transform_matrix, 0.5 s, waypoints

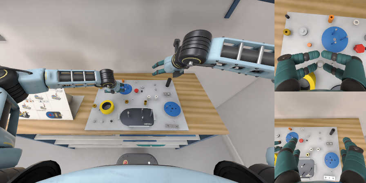R 501 -151 279, 60 0 -80, 0 -100 0, 112, tips 19 -66 131, 19 66 131, -19 66 131, -19 -66 131. L 538 151 80, 43 4 -90, 9 -100 -1, 2, tips 19 9 106, 19 -9 105, -19 -15 109, -19 14 109. Base. Head 0 52. Camera 130 0 576, 62 0 -78, 0 -100 0
right matrix: 0.798 -0.002 0.603 0.501 -0.002 -1.000 -0.001 -0.151 0.603 0.000 -0.798 0.279; gripper: 0.112; thumb: 0.019 -0.066 0.131; index: 0.019 0.066 0.131; middle: -0.019 0.066 0.131; ring: -0.019 -0.066 0.131
left matrix: 0.899 0.086 0.429 0.538 0.075 -0.996 0.042 0.151 0.431 -0.006 -0.902 0.080; gripper: 0.002; thumb: 0.019 0.009 0.106; index: 0.019 -0.009 0.105; middle: -0.019 -0.015 0.109; ring: -0.019 0.014 0.109
base: 0.000 0.000 0.000
head: 0.001 0.899

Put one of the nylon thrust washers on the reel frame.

right matrix: 0.797 -0.003 0.604 0.501 -0.002 -1.000 -0.002 -0.151 0.604 0.000 -0.797 0.279
left matrix: 0.899 0.085 0.429 0.407 0.074 -0.996 0.043 0.068 0.431 -0.007 -0.902 0.103; gripper: 0.001; middle: -0.019 -0.008 0.104; ring: -0.019 0.008 0.104
base: 0.000 0.001 0.000
